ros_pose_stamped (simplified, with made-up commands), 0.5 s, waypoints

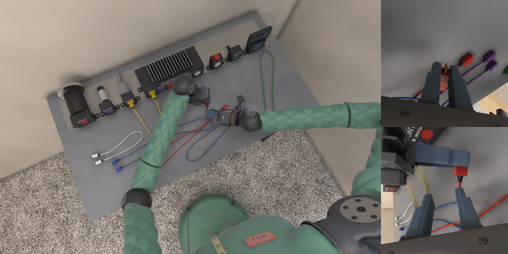R 601 -196 98, 69 50 -52, -1 -71 -71, 31. L 661 -211 68, -21 -45 -87, -37 -78 50, 12. Base. Camera 317 57 1141, 24 -13 -96, -45 -89 1
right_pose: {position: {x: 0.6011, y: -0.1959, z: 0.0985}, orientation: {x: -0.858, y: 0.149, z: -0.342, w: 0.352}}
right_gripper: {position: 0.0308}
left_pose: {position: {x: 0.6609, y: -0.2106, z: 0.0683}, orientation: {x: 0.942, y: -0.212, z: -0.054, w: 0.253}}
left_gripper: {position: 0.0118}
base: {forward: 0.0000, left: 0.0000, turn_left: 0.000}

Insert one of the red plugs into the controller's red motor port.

right_pose: {position: {x: 0.6011, y: -0.1960, z: 0.0986}, orientation: {x: -0.859, y: 0.147, z: -0.345, w: 0.349}}
left_pose: {position: {x: 0.6681, y: -0.1815, z: 0.0792}, orientation: {x: 0.934, y: -0.057, z: -0.020, w: 0.351}}
left_gripper: {position: 0.0000}
base: {forward: 0.0001, left: 0.0004, turn_left: 0.000}
